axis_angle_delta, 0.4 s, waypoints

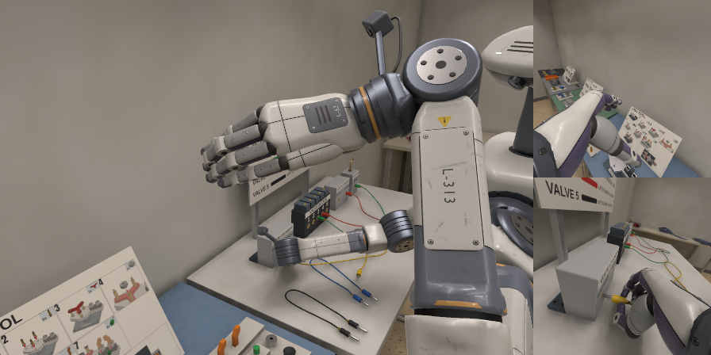R 640 -145 34, 44 -24 -87, -9 -97 22, 2, tips 18 34 106, 19 58 108, 6 45 64, -10 43 57, -22 42 52. L 342 433 615, 73 -16 -67, -41 -88 -24, 96, tips 15 12 123, 21 -106 124, 4 -106 125, -13 -107 122, -28 -104 102. Base. Camera 71 803 773, 52 -77 -37, -83 -56 -1

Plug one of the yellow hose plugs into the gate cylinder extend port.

right position: 1.4 0.2 0.1; rotation: 0.62 -0.72 0.30 0.1; gripper: 0.0; thumb: 0.2 1.6 -0.9; index: 0.2 -1.5 -0.9; middle: 0.0 0.0 -0.1; ring: 0.0 0.0 -0.1; little: 0.0 0.0 0.0
left position: 0.0 0.0 0.0
base: 0.0 0.0 0.0
